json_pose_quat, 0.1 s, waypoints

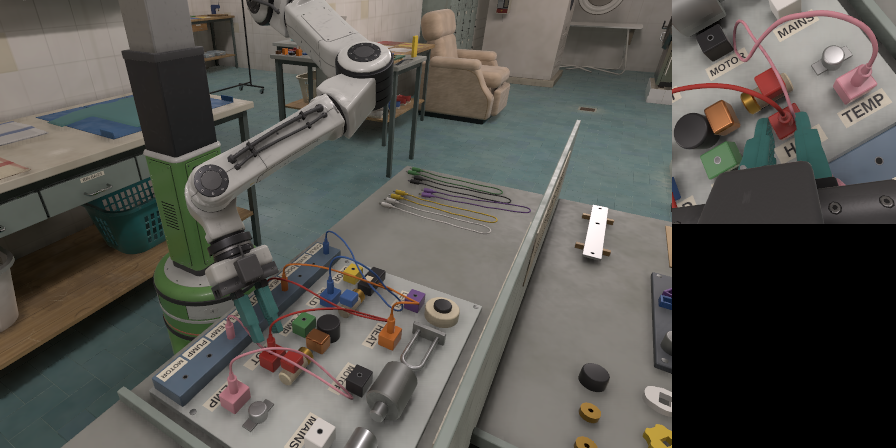R 655 -486 68, 60 -23 -77, -35 -94 0, 22. Base. Camera 1000 -837 535, -45 73 -50, 85 52 -1
{"arm": {"position": [0.655, -0.486, 0.068], "rotation": [0.061, 0.925, -0.169, 0.336], "gripper": 0.022}, "base": [0.000, 0.000, 0.000]}

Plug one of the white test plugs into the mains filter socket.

{"arm": {"position": [0.640, -0.456, 0.134], "rotation": [0.045, 0.946, -0.156, 0.281]}}
